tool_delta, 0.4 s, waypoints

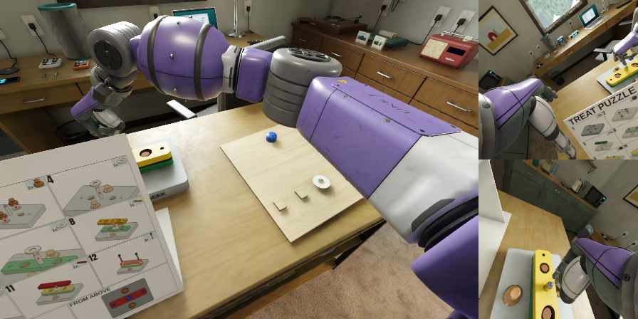R -298 299 352, -1 100 0, -99 -1 11, 0, tips 21 44 80, 18 46 124, 6 44 74, -10 40 66. L -512 92 44, 0 100 0, 46 0 -89, 96, tips 15 12 123, 21 -106 124, 4 -106 125, -13 -107 122. Base. Head -27 45. Camera 439, 0 71 70, 100 0 0

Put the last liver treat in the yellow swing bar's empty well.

R470450518500500500500t500500500i500501501m500500499r500500501 L500500500
